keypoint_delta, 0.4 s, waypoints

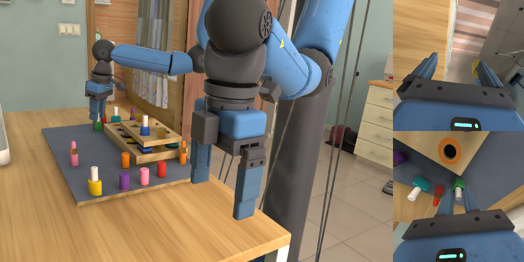R -323 342 1097, -14 99 4, -28 0 -96, 27. L 49 224 407, 0 100 0, 53 0 -85, 94. Base. Camera 409, 2 32 95, 100 -7 0

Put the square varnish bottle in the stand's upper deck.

R500503500501500499501500499 L500500500 B500500500
